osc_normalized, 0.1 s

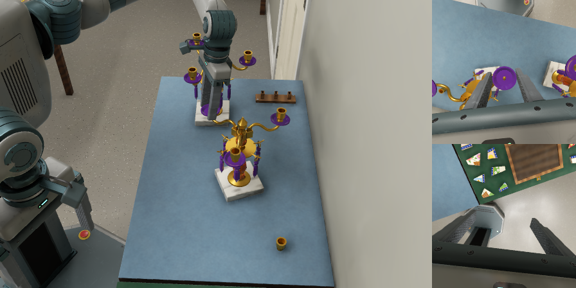R 478 -211 1180, 0 0 -100, 0 -100 0, 128. L 394 412 991, -5 -14 -99, -75 66 -5, 55. Base. Camera 893 -414 1821, -35 61 -71, 87 50 0

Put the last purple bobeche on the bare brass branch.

[0.000, 0.000, 0.000, 0.000, 0.000, 0.000, -1.00, 0.005, -0.004, 0.000, 0.000, 0.000, 0.000, -0.06, 0.000, 0.000, 0.000]
